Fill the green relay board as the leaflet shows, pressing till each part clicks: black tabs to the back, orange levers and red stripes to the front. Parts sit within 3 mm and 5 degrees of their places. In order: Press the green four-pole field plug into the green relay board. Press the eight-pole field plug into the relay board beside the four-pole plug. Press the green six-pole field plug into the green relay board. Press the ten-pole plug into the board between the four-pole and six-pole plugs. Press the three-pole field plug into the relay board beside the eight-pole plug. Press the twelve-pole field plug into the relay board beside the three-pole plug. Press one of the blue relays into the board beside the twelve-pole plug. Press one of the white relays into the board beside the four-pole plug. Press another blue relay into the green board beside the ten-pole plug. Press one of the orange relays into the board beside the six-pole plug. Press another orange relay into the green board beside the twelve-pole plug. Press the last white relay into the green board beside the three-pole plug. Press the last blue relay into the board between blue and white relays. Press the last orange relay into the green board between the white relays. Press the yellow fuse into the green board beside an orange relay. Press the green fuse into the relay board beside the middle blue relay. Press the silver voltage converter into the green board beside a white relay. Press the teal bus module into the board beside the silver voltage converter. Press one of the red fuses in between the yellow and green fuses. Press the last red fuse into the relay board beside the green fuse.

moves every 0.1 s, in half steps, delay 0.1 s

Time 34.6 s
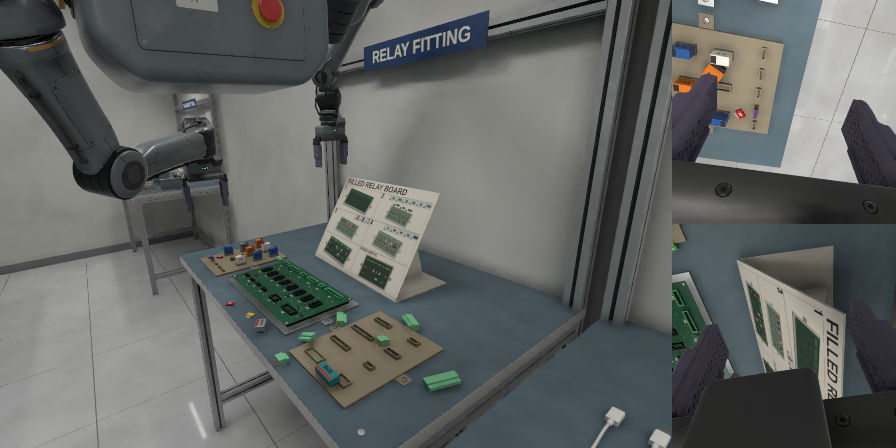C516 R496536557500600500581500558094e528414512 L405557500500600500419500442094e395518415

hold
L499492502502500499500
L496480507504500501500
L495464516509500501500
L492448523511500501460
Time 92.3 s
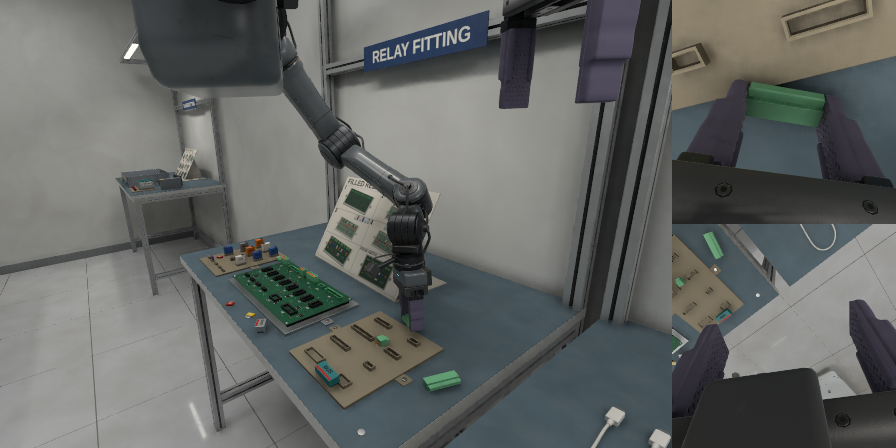C516 R549499334500600500513500401094e498393292 L539611425505599491488510599052e502517496

L500498500500500500490
L501490502500500500490
L501480502500504500500
L503462503500518500500
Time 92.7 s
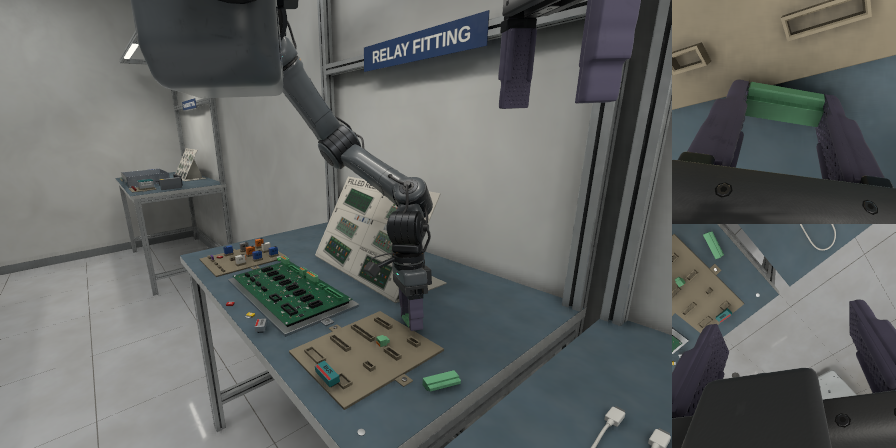C516 R549499334500600500513500401094e498393292 L539610425505599491488510599052e502517496

L506444505502536499500
L511434507506558498500e543466510
L511432509506576498500e551458510
L512438511506584498500e548458508
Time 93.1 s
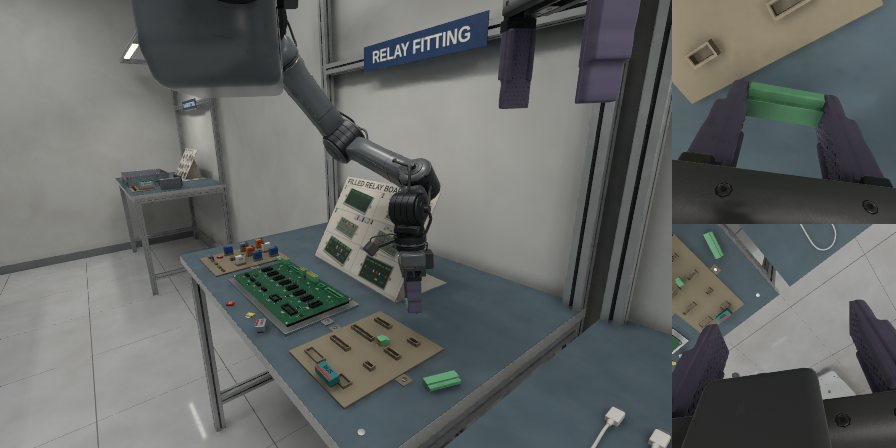C516 R549499334500600500513500401094e498393292 L540599426504599491515508599052e508512499

L512450511506586498500e552448507
L512466511505586496500e552442505
L514478510503588497500e540452502
L512492511502588499500
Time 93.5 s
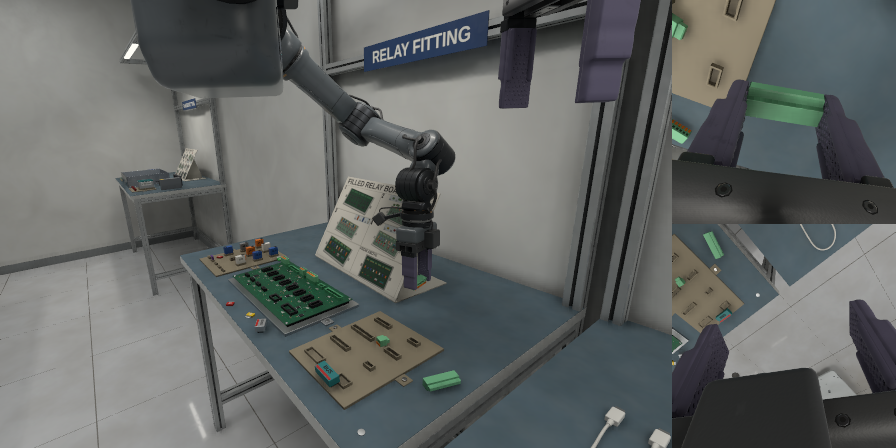C516 R549499334500600500513500401094e498393292 L543587428502600493572503569052e519501501

L510500512502586499500
L512502511502586499500
L514502510502586499500
L514502510500586500500
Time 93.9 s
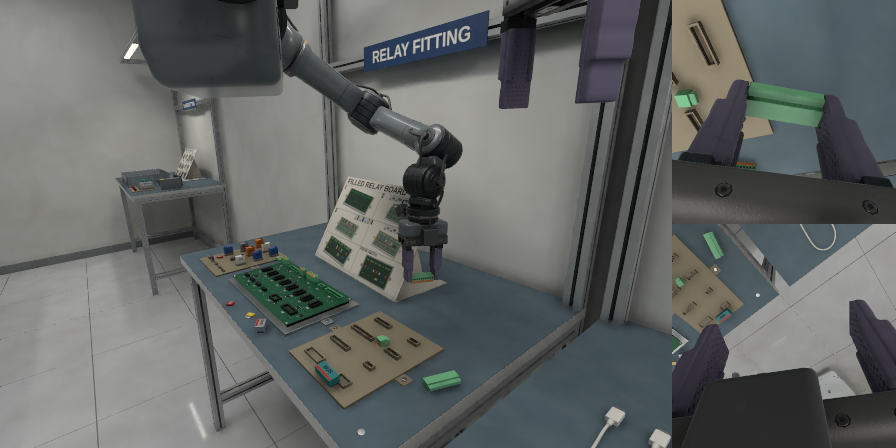C516 R549499334500600500513500401094e498393292 L545587431498600495600502508052e524495500

L512506511498586501500
L512518511498586501500e518476490
L512532511498586499500e516484485
L512548511498588499500e506500479
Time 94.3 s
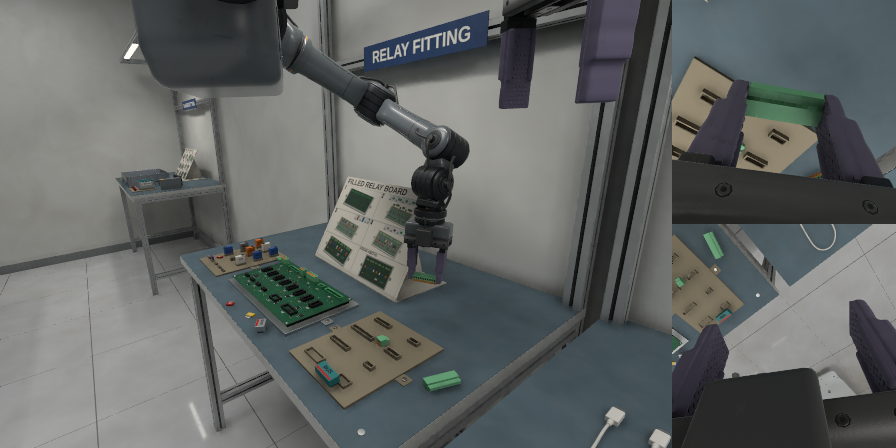C516 R549499334500600500513500401094e498393292 L548589433495600497583503445052e528489498

L510560512496586501500
L509566510496578501500
L511564507496568501500
L506548506498548501500
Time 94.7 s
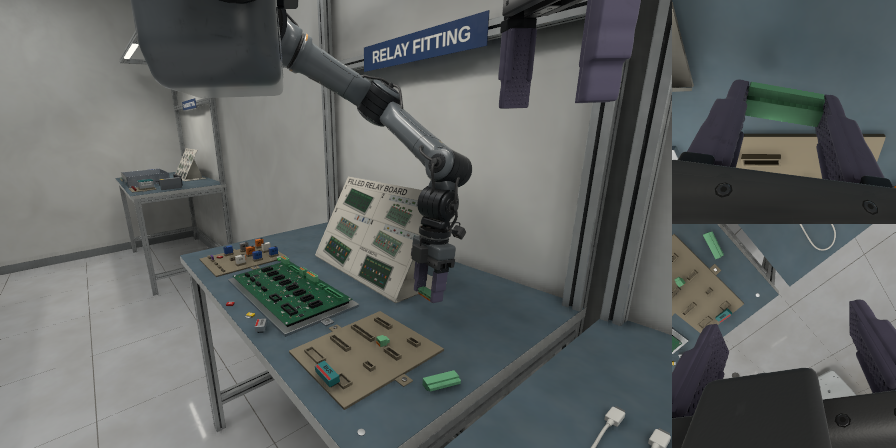C516 R549499334500600500513500401094e498393292 L551602436492600498533501406052e530490492

L505530503498526501500
L502514501500510500500
hold
hold
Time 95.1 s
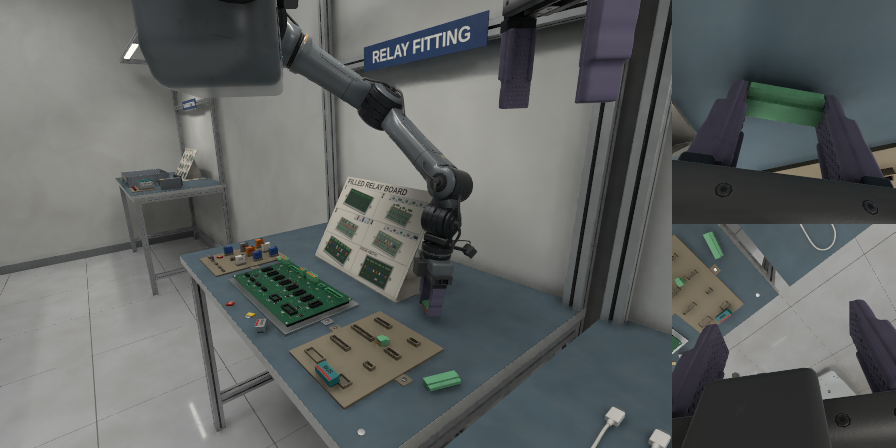C516 R549499334500600500513500401094e498393292 L552609437491600499510500400052e529492486

hold
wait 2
L500504500
L500506500
L500510500
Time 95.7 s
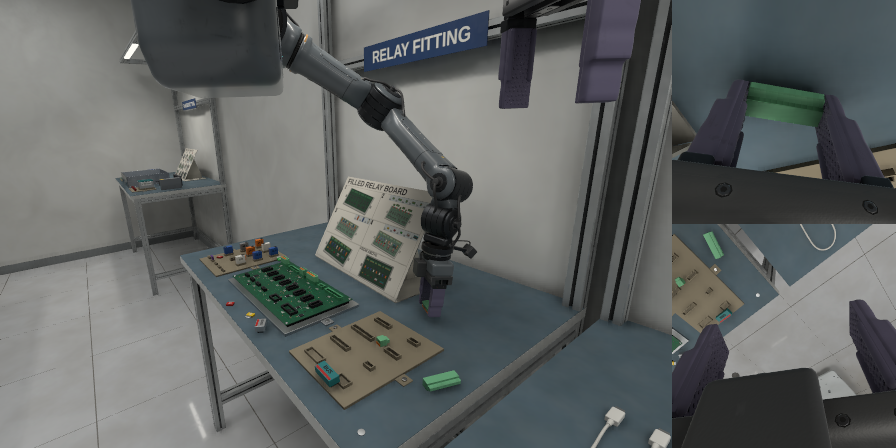C516 R549499334500600500513500401094e498393292 L552609437491600499510500401052e529492486

L500512500499502498500
L498510501
L499508502500500500510
L501504502500500500508
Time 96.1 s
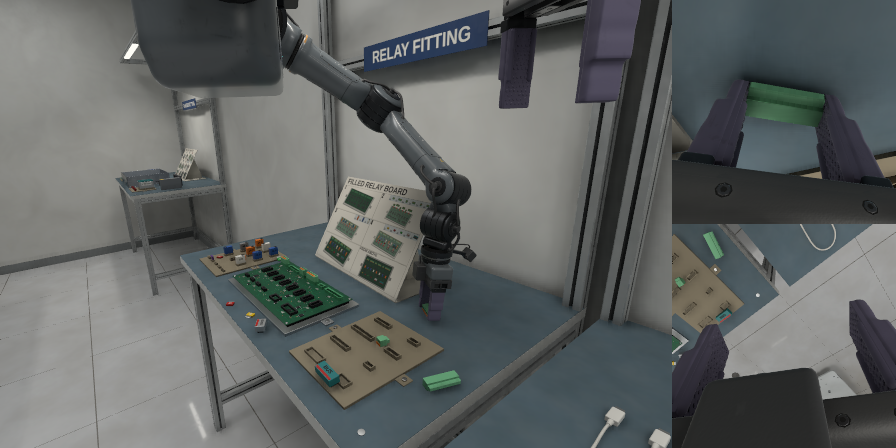C516 R549499334500600500513500401094e498393292 L552612437492600499509500400052e529493485

hold
hold
L500504500
hold
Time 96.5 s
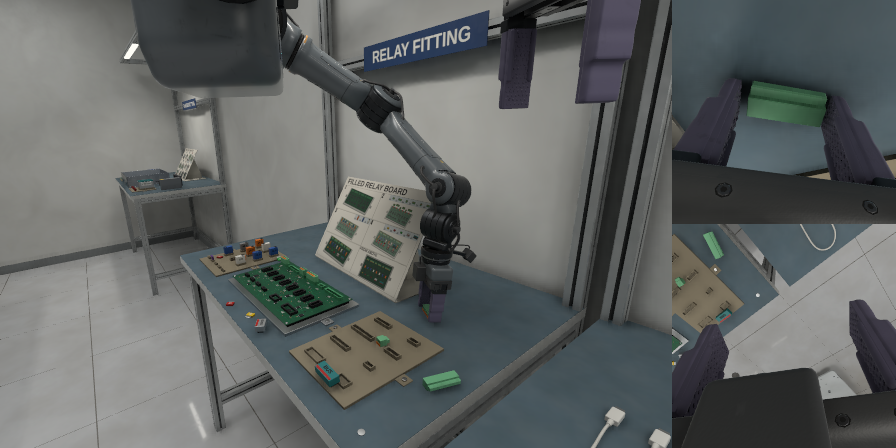C516 R549499334500600500513500401094e498393292 L552612437492600499509500400060e529494485

L500498500
L500490500
L502478499
L502458501
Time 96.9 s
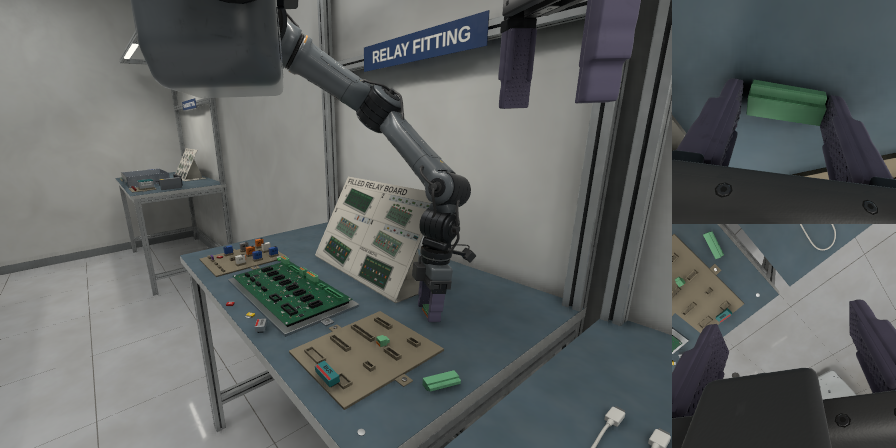C516 R549499334500600500513500401094e498393292 L552611437492600499509500400060e529493485

L502440501
L504424501
L500416500500500500503
L500430500
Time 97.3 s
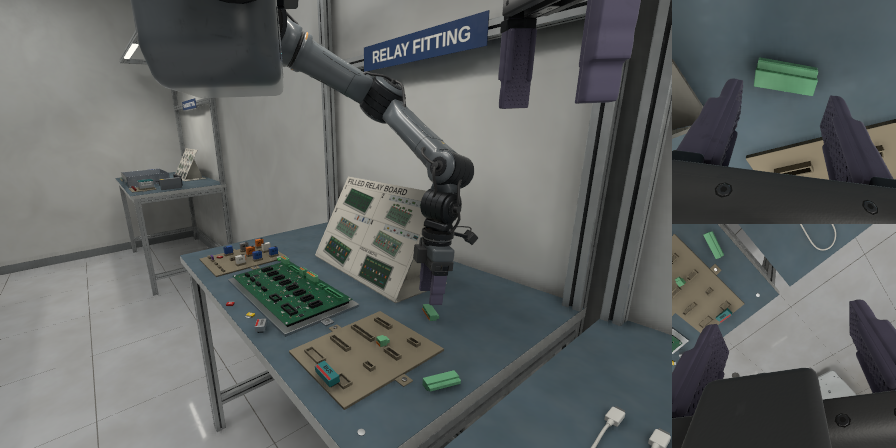C516 R549499334500600500513500401094e498393292 L552599437492600499509500400060e532487492

L500452500
L499476498
hold
L500500500
